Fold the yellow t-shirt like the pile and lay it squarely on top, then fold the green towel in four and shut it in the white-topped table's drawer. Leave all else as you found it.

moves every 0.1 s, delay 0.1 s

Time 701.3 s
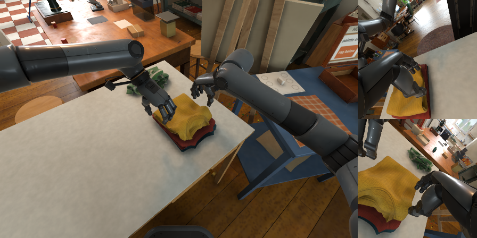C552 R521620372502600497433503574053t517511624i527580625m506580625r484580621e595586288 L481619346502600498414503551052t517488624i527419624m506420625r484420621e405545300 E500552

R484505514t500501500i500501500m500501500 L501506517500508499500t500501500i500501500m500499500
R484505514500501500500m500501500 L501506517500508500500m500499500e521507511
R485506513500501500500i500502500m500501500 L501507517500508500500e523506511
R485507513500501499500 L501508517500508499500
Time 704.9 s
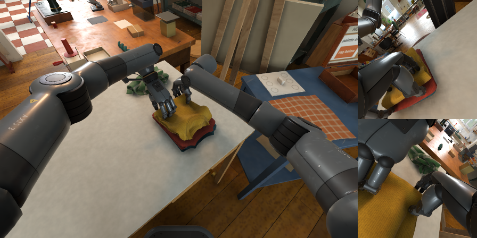C552 R501636389505600495433507574050t517514624i527580625m506580625r484580621e569586301 L481637367505600495433507574050t517487624i527421624m506420624r484420621e440562311 E500552

R501501500
L500501500
R500501500
R500502500 Lm500501500
L500502500
hold
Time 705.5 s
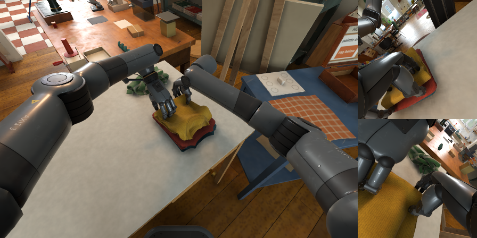C552 R501636389505600495433507574050t517513624i527580625m506580625r484580621e569586301 L481637367505600495433507574050t517487624i527420625m506420624r484420621e440563311 E500552

Li500499499
hold
L500501500501500500500
hold
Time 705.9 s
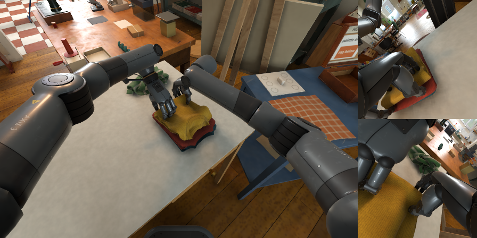C552 R501636389505600495433507574050t517514624i527580625m506580625r484580621e569586301 L481637367505600495433507574050t517487624i527420624m506420624r484420621e440563311 E500552

L500501500500500500500
L500501500
Li500500501m500499501
hold
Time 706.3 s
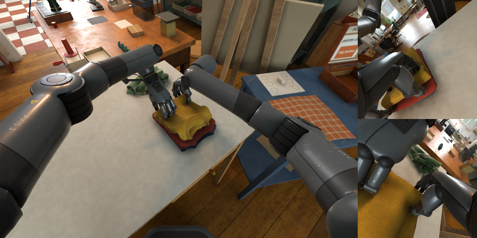C552 R501636389505600495433507574050t517514624i527580625m506580625r484580621e569586301 L481637367505600495433507574050t517487624i527420625m506420625r484420621e440563311 E500552

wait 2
Li500499500
R501501500t500505500i500495500m500495500r500495500 Lt500495500i500505500m500506500r500505500
R501501499 L501501499
R502501498i499495500m500495500r500495500 L502501498t500495500i499506500m500506500r500505500
R502501498t500504500i499494500m500495500r501494500 L502501499t500496500i499506499m500506499r500505500
